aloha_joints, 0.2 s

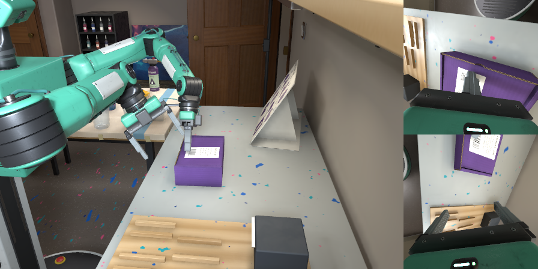R joints 108 31 -93 123 -104 86 -20, 525 -64 194, 50 3 -87, 80 37 47, 110. L joints 109 44 -117 108 115 -52 54, 560 126 85, 1 -43 -90, -3 90 -43, 0. Torso joints 575. Base. Camera 748 -879 598, -12 90 -41, 99 13 -2
[1.908, 0.759, -2.037, 1.883, 2.003, -0.907, 0.951, 0.00, 1.882, 0.544, -1.628, 2.149, -1.814, 1.503, -0.340, 1.00, 0.575, 0.000, 0.000, 0.000]

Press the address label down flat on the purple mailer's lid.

[1.931, 0.746, -2.038, 1.849, 2.046, -0.931, 0.921, 0.00, 1.883, 0.545, -1.628, 2.149, -1.813, 1.504, -0.340, 1.00, 0.575, 0.000, 0.000, 0.000]
